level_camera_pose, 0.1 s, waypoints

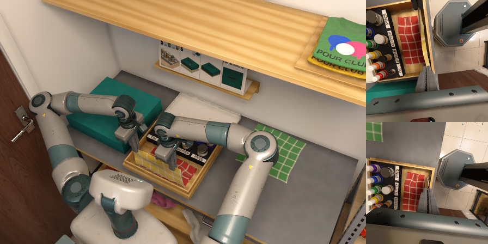R -125 1246 812, 0 100 -1, -50 -1 -86, 2. L -282 1247 909, 0 100 0, -51 0 -86, 2. Base. Camera 1404, -5 77 64, 100 7 0
R469811453500600499450499414002 L429812477500600500449500414002 B500500500

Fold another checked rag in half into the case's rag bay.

R469817453500600500449500414000 L430817478500600500449500414000 B500499500
